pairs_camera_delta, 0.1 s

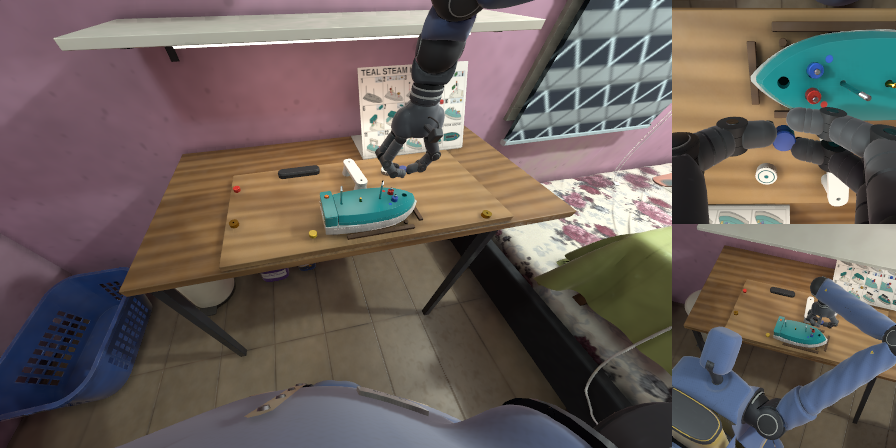R 176 -134 586, -1 65 76, -99 10 -10, 10, tips 0 -18 158, 15 11 158, -15 17 160. Base. Head 3 48. Camera 479, 0 -67 -74

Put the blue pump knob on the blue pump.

position x=-11 y=+16 z=-36 rotation rx=+0.4 ry=-14.1 rz=-15.6 grip=-10 thumb thumb_x=+0 thumb_y=+4 thumb_z=-1 index index_x=+0 index_y=+0 index_z=+0 middle middle_x=+0 middle_y=-7 middle_z=-3 | base forward=+0 left=+0 turn_left=+0.0
